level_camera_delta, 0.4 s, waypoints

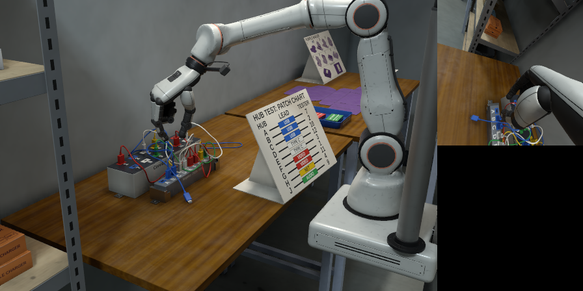R -128 463 1314, -1 100 9, -92 3 -40, 17, tips 21 39 176, 25 92 178, 6 62 106, -14 57 94, -31 55 85. Base. Camera 1560, 0 36 93, 100 -1 0

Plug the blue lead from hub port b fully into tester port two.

R504647505499469496501t500500500i503500500m498500500r500500500l501500499 B500500500
